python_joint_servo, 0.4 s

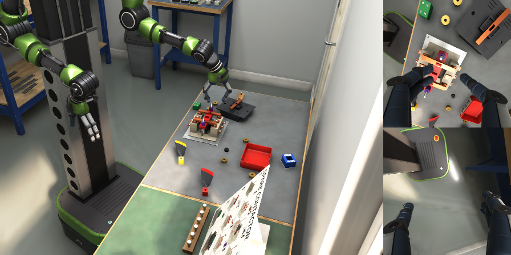R joints -7 -31 106 6 -112 11, 175 -201 889, 4 -1 -100, 100 -5 4, 126, tips 0 -75 146, 12 74 147, -12 74 147. L joints 8 -6 89 -23 -50 -142, 459 310 900, -2 0 -100, 81 59 -2, 50, tips 0 33 146, 12 -34 147, -12 -33 147. Torso joints 841. Base. Camera 1186 -874 1732, -48 66 -58, 80 60 2
right.servo_j([-0.125, -0.546, 1.847, 0.105, -1.947, 0.187])
right.gripper.move(0.126)
right.move_thumb(0.000, -0.075, 0.146)
right.move_index(0.012, 0.074, 0.147)
right.move_middle(-0.012, 0.074, 0.147)
left.servo_j([0.147, -0.112, 1.553, -0.406, -0.867, -2.486])
left.gripper.move(0.050)
left.move_thumb(0.000, 0.033, 0.146)
left.move_index(0.012, -0.034, 0.147)
left.move_middle(-0.012, -0.033, 0.147)
torso.move(0.841)
base.move(0.000, 0.000, 0.000)

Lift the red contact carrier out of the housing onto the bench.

left.servo_j([0.062, -0.150, 1.512, -0.238, -0.719, -2.765])
left.gripper.move(0.039)
left.move_thumb(0.000, 0.027, 0.145)
left.move_index(0.012, -0.029, 0.146)
left.move_middle(-0.012, -0.028, 0.146)
